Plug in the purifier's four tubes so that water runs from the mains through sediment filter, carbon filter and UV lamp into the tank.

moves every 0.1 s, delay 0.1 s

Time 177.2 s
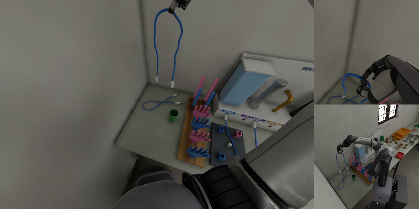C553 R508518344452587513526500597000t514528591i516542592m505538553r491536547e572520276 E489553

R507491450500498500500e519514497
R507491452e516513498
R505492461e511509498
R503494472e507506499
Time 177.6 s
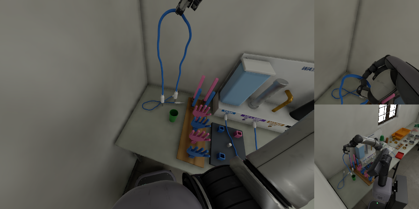C553 R511515327452587512524500597000t514528591i516542592m505538553r491536547e579524274 E489553

R501497484e504504500
hold
R499499498
hold
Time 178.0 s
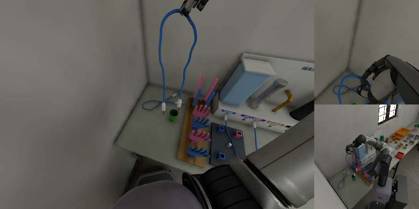C553 R512514322452587512524500597000t514528591i516542592m505538553r491536547e581526274 E489553

hold
hold
hold
hold
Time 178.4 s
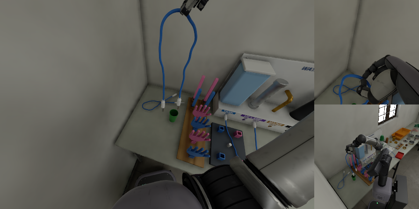C553 R512514322452587512524500597000t514528591i516542592m505538553r491536547e581526274 E489553

R498500500
hold
hold
R498500500
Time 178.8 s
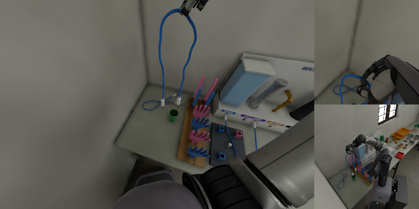C553 R511514322452587512524500597000t514528591i516542592m505538553r491536547e581526274 E489553

B499498498
B496492490
B491482476
B486472461
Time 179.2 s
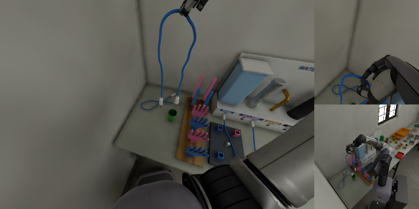C554 R511514322452587512524500597000t514528591i516542592m505538553r491536547e581526275 E489553

B480462448
B476454438
B472449431
B471447426
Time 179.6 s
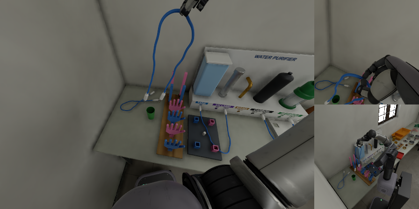C554 R511514322452587512524500597000t514528591i516542592m505538553r491536547e577526276 E489553

B470447425
B472449428
B474453435
B478460444
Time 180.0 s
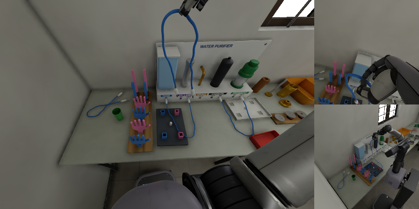C553 R511514322452587512524500597000t514528591i516542592m505538553r491536547e576526277 E489553

R495499500500500500500 B483468456
B489478470
B495489485
hold
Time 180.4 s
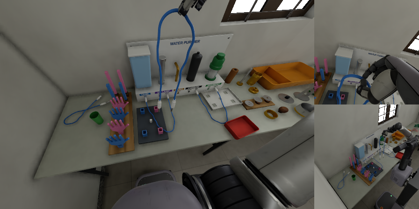C553 R510514322451586512524500597000t514528591i516542592m505538553r491536547e578526276 E489553

hold
hold
hold
hold
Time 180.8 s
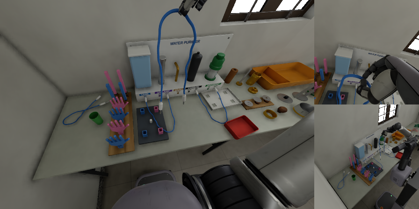C553 R511514322452587512524500597000t514528591i516542592m505538553r491536547e581526274 E489553

R501500499
hold
hold
hold
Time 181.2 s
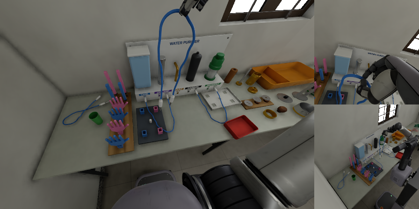C553 R511514322452587512524500597000t514528591i516542592m505538553r491536547e581526274 E489553

hold
hold
hold
hold
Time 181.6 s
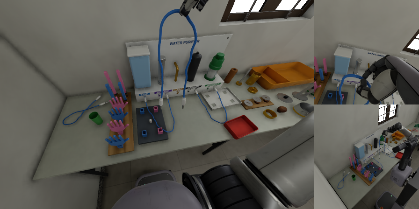C553 R511514322451587512524500597000t514528591i516542592m505538553r491536547e581526274 E489553

hold
hold
hold
hold
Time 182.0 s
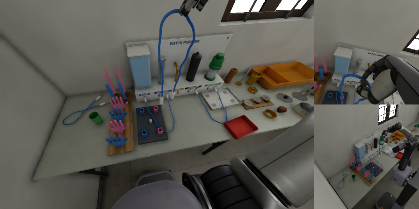C553 R511514322451587512524500597000t514528591i516542592m505538553r491536547e581526274 E489553

R502503503500499500500
R506507508500498499500
R514516517500495498500
R520523524500493498500
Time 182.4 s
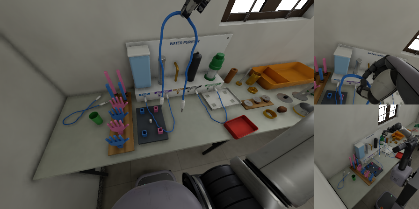C553 R513515324452587511523500597000t514528591i516542592m505538553r491536547e582527275 E489553

R526529530500491497500
R528532533500491497500
R529533535500490497500
R529533535500490497500
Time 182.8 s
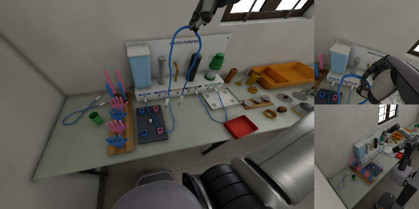C553 R521525333454588506513499599000t514528591i516542592m505538553r491536547e587535276 E489553

R530533535500490497500
R531533535500490496500
R530533535500490496500
R530533535500491496500
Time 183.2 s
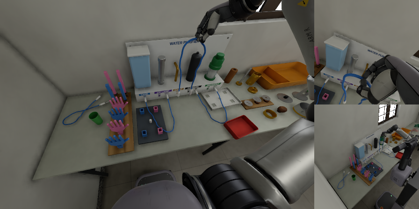C553 R532536345457590501501500600000t514528591i516542592m505538553r491536547e591543278 E489553

R530533534500491497500
R530534533500491497500
R529536530500491497500
R526538525501491496500
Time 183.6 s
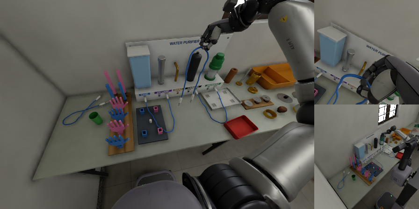C553 R542548357460592496490500599000t514528591i516542592m505538553r491536547e592548279 E489553

R521542514501493496500
R516544504501495497500
R511544493501497497500
R507543486
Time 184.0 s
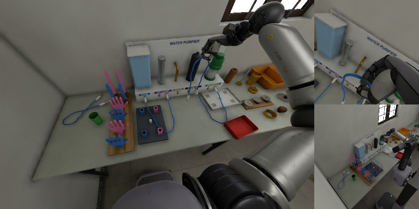C553 R550562361464593493482500598000t514528591i516542592m505538553r491536547e594554279 E489553

R504541481500500497500
R503541478
R503540476500500497500
R503540473
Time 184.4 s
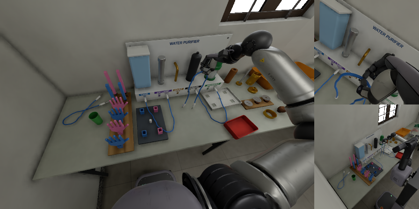C553 R552577356467594493481500598000t514528591i516542592m505538553r491536547e599561273 E489553

R504539471501500498500
R504539469500500498500
R505538467500500498500
R505537465500499498500
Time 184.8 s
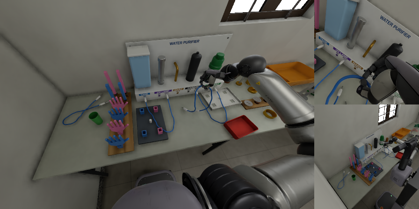C553 R554590346469595494481500598000t514528591i516542592m505538553r491536547e604570263 E489553

R506537464
R506536463500500498500
R505536463500500498500
R505536463500500498500e497522455
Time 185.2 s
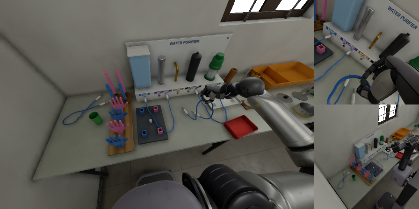C553 R556603334471596495481500598000t514528591i516542592m505538553r491536547e605580251 E489553

R505536464500500498500
R506536465500500498500
R505535467500500498500
R504535470500500498500
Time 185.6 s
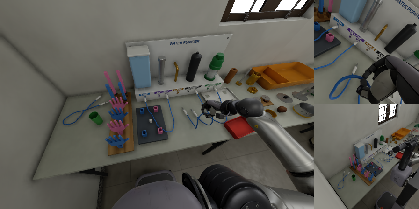C553 R558615322473596495481500598000t514528591i516542592m505538553r491536547e604587236 E489553

R503533474500500498500
R503533477
R503531480500500498500
R502530483
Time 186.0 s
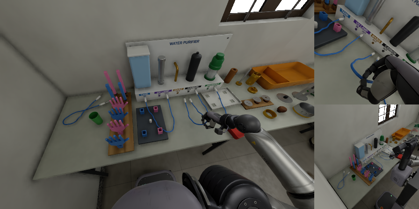C553 R560627314475597495481500598000t514528591i516542592m505538553r491536547e600591224 E489553

R502528486500500498500e494497483
R501527488e498489488
R501527489500500498500e501483492
R501527489e503480495
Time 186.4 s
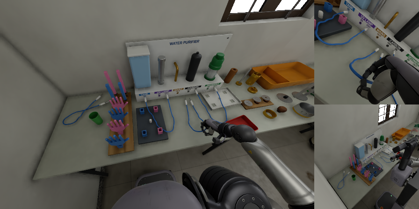C553 R561636309476597495481500598000t514528591i516542592m505538553r491536547e598591217 E489553

R501526489e504479497
R501526490500500499500e505480500
R501526490500500498500e505482504
R501526490e505484506
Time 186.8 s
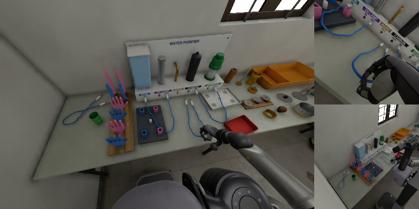C553 R562645305478597496481500598000t514528591i516542592m505538553r491536547e599584216 E489553

R500523490e504488505
R500519492e503492504
R500512495
hold
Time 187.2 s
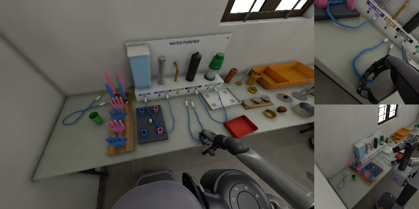C553 R562653302479598496481500598000t514528591i516542592m505538553r491536547e600580217 E489553

hold
R499500500
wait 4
R499499502
hold
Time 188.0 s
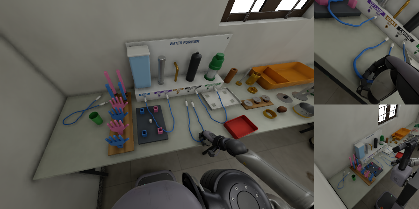C553 R562654301479598496481500598000t514528591i516542592m505538553r491536547e600579218 E489553

hold
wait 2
Rt501510495i502492494
Rt500503498i500501498m500499504r500498503
Rt500496500i499512500m500499508r500498506
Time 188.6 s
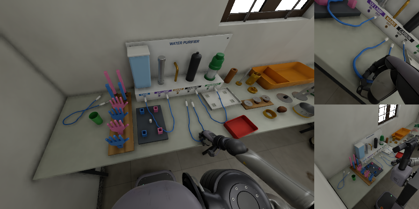C553 R562654302479598496481500598000t514528591i516542592m505538553r491536547e600579218 E489553

Rt500492501i498516500m500499506r500500506
Rt500491501i498516500r500500505
Rt500495500i499508500m500500502r500499503
Ri500502500m500500503
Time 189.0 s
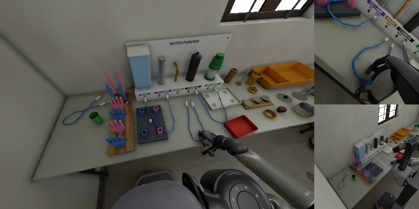C553 R562654302479598496481500598014t514521591i514558591m505536559r491535554e600579218 E489553

hold
hold
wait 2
Re502495503
R499498502
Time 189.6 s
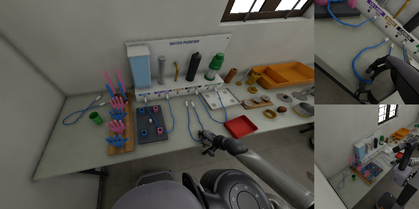C553 R562654302479598496481500598014t514520590i514558591m505536562r491534555e600579218 E489553

R499495504e504491507
R497489508e505489509
R496482512e506486512
R495476516e506486514
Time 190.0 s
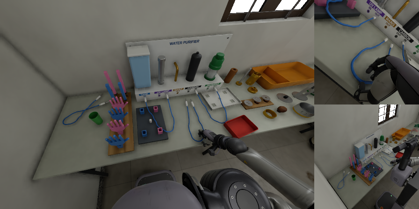C553 R562652303479598496481500598014t514520590i514558591m505536562r491534555e601577220 E489553

R495474518e505491512
R495476517
R496481514
R497487509
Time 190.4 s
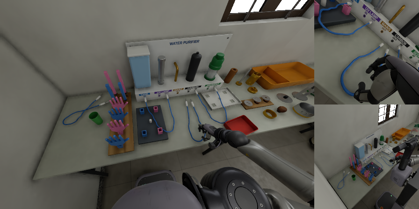C553 R561645308479598496481500598014t514520590i514558591m505536562r491534555e603574224 E489553

hold
hold
hold
hold
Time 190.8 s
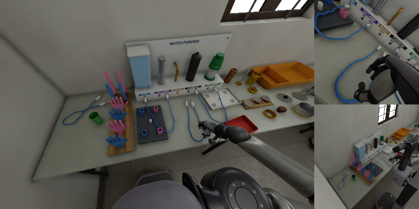C553 R561641310479598496481500598014t514520590i514558591m505536562r491534555e603574225 E489553

Rt500500501i499501502
Rt500495507i498507508
Rt500484513i498518513
Rt501474512i499524510
Rt500475507i501521505
Rt498483501i501513500
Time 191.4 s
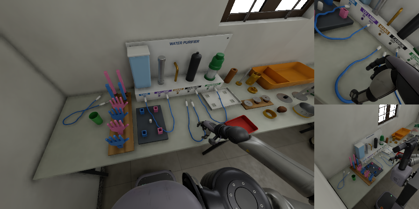C553 R561641310479598496481500598044t515502604i512580605m505536562r491534555e603574225 E489553

hold
hold
hold
R499498504500502500500t500512501i500492501
R499496508500504501500t500516501i500489501
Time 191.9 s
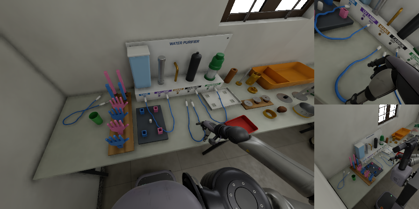C553 R561641310479598496481500598060t513490603i513589604m505536562r491534555e603574225 E489553

R500493515501509502500i500488501
R500489522501514504500t500511500i500487500
R501486531501521505500t500512500i500487500
R501483537501526506500t500514500i500488500
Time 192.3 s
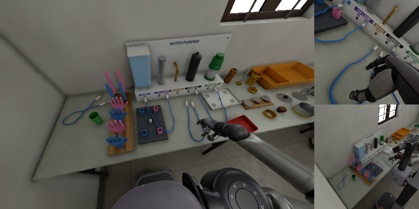C553 R561640314477597498490500599037t513506605i513575605m505536562r491534555e604575227 E489553

R502484539501531507500t500511500i500488500
R502485539502533507500t500502500i500497500
R502488535503535506500i500498500
R502491531504536505500t500500499i500498500
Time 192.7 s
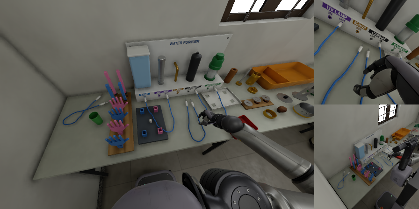C553 R561635327470595507522499598017t513518605i513561605m505536562r491534555e605579236 E489553

R502495527504537505500t501508498i501491498m500500499r500500499
R502497524504537504500t500503500i500497500m500501500r500500501
R502499521504536503500t500504500i500496500m500500499r501500500
R502500519504536503500t500508498i500492498m500500498r500500498
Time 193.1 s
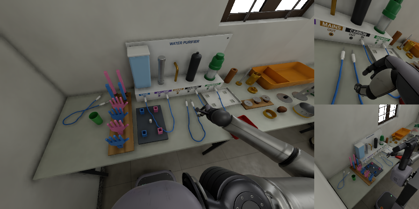C553 R562632337471593523560498580012t513522604i514556604m505537562r491534555e606579248 E489553

R502502518504536503500t500501500i500498500m500500501r500500499
R502503518504537503500t499498501i499503501m500500501r500500501
R501505521504536502500
R501508524503534502500t500497501r500500501
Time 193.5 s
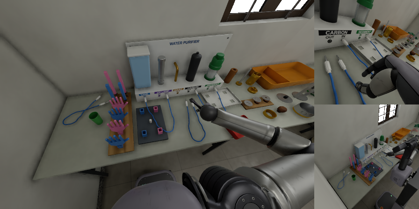C553 R564633344481591537587498549009t513524604i513554605m505537562r492534554e603574265 E489553

R501514527502527502500i500501500
R500518528502520502500
R500518524501512501500
R499515518
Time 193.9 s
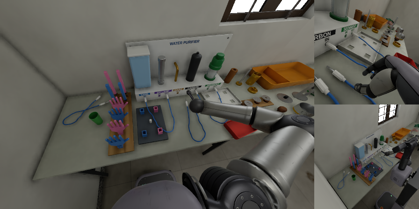C553 R565637352493589544598499518013t513521605i513557606m505537562r492534556e595568282 E489553

R500509510
hold
hold
R499499500
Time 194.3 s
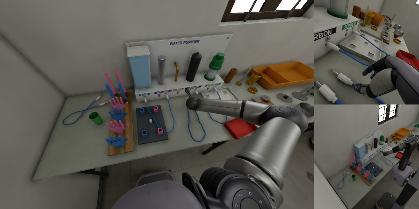C553 R565641357495589545599500512013t513521605i513558606m505537562r492534556e591568288 E489553

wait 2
R499503503
R498507506501501500500
R497513511
R497517514
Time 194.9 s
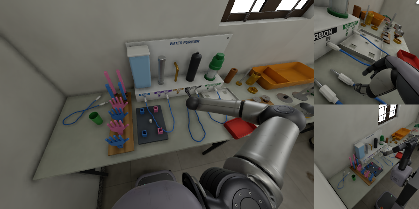C553 R565642358495589545599500512013t513521605i513558606m505537562r492534556e590568289 E489553

R497519514500501500500
R498518512
R498515508
R498512506
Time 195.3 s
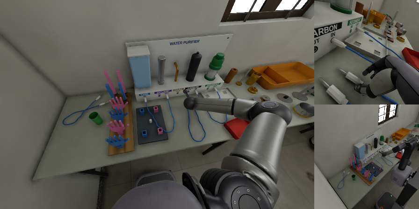C553 R564648363495589546599500511013t513521605i513558606m505537562r492534556e586570294 E489553

R499507503
hold
hold
hold
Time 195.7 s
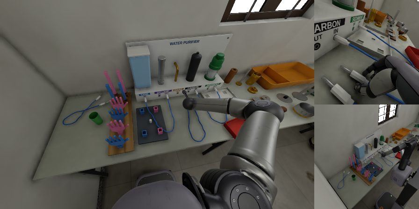C553 R564651365495589546599500511013t513521605i513558606m505537562r492534555e584571296 E489553

Rt499505500i500494500
hold
Ri500494500
Rt500506500i501493500
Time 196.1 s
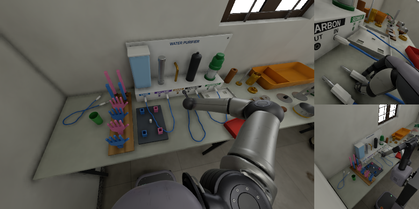C553 R564651365495589546599500511009t513523605i513553606m505537562r492534556e584571296 E489553

Rt500506500i501494500
Rt500507500i501493500
Rt500506498i501494498
Rt500514495i502487494m500500498r500500498
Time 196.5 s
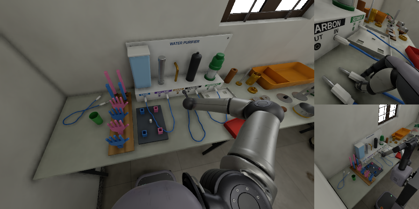C553 R564651365495589546599500511005t514525606i513549607m505537562r492534556e584571296 E489553

Rt501522491i503480490m500500497
Rt502525490i504480490r500500497
R500498499m500500497
R500493497t501523491m500500497r500500498
